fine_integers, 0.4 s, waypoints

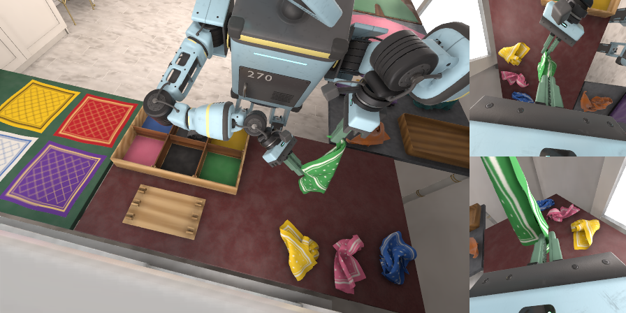R 430 144 211, 35 84 -42, 92 -39 -1, 7. L 420 172 390, 1 -1 -100, -100 8 -1, 2. Base. Camera 785 -43 793, -51 -4 -86, -22 97 9
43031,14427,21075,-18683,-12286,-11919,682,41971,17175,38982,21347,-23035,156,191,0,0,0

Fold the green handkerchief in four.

42834,14041,21319,-18866,-12528,-11628,129,41805,17423,38680,20528,-23763,155,57,4,0,0
